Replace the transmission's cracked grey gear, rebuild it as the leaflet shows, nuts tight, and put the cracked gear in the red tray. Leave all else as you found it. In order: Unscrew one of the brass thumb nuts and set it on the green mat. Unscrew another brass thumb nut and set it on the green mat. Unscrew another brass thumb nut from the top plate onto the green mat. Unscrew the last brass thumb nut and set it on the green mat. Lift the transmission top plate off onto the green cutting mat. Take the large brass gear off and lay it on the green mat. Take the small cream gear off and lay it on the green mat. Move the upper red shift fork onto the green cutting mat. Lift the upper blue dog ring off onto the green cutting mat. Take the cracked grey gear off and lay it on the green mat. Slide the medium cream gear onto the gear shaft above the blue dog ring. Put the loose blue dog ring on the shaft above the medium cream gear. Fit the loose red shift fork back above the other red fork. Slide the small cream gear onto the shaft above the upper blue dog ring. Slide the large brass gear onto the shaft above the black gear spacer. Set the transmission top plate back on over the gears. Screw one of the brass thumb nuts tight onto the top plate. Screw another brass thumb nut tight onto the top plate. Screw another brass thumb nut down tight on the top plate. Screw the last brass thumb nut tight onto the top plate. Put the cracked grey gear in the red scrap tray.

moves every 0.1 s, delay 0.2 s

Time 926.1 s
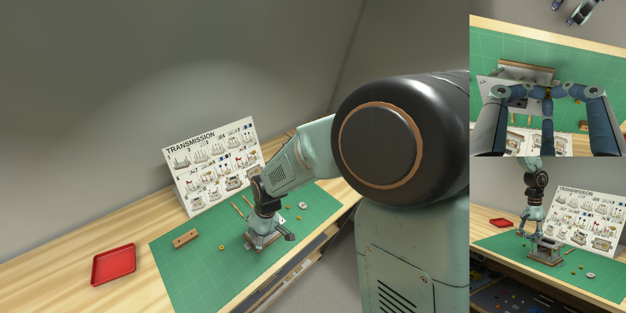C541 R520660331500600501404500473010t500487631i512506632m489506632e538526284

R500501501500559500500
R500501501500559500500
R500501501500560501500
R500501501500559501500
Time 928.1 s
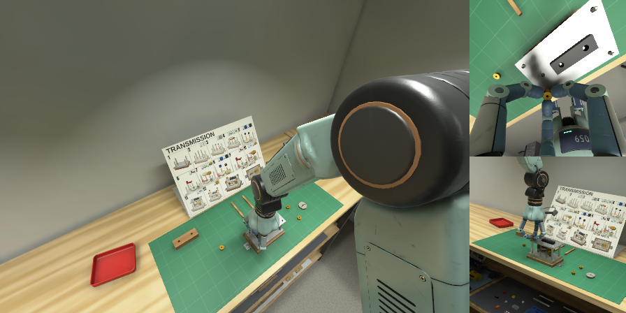C541 R520661331499600500590501456016t500484631i514507632m486507632e538526284

R500500500500441500500
R500500500500440500500t500500501
R500500500500441500500i500501500m499501501
R500500500500440500500
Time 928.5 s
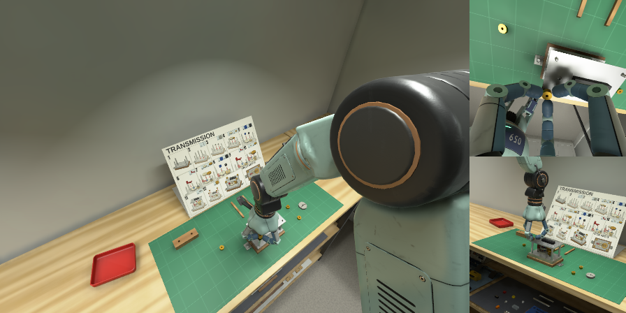C541 R520661331500600501591500542018t500483631i515508632m486508632e538526284

R500500500500440500500
R500499500500441500500
R500499500500441500500
R500500500500440500500
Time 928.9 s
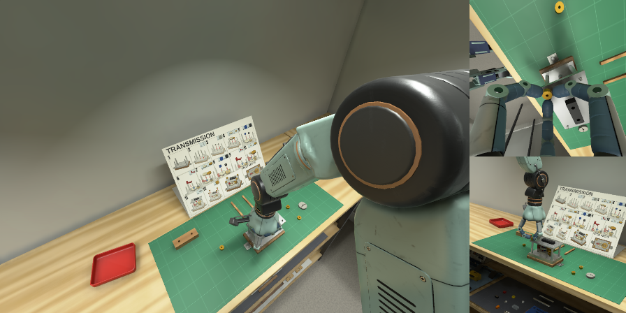C541 R520661331499600501523499597019t500483632i515509632m485509633e538526284

R500500500500440499500
R500500500500441499500
R500500500500442500500
R500500500500440500500
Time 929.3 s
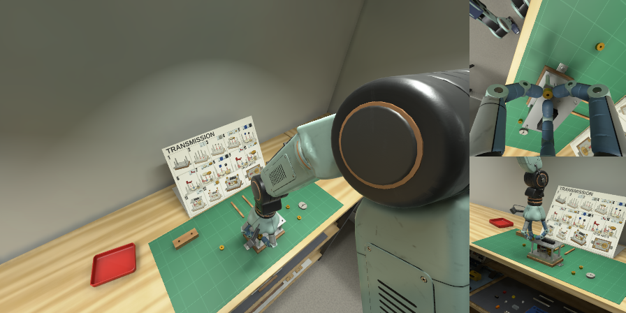C541 R520660331500600501438499578019t500483632i515509632m485509633e538526284

R500500500500440500500
R500500500500441500500
R500500500500441500500
R500500500500441500500
